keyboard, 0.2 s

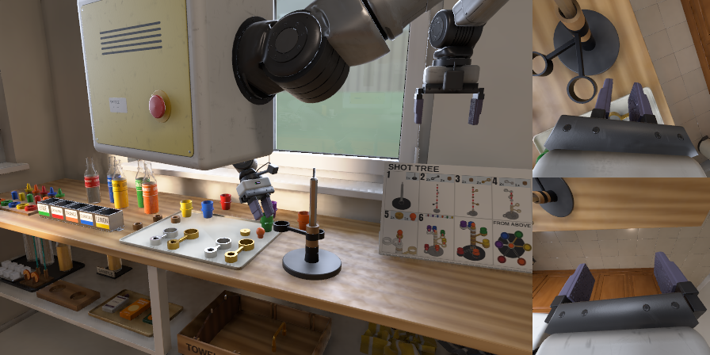R 374 56 754, 0 100 0, 96 0 -28, 94. L -9 347 992, 34 79 -51, -83 0 -56, 28. Base. Camera 1294, 0 23 97, 100 0 0

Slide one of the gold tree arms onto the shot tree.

L> a26 f11 w10 i5 e15 j2
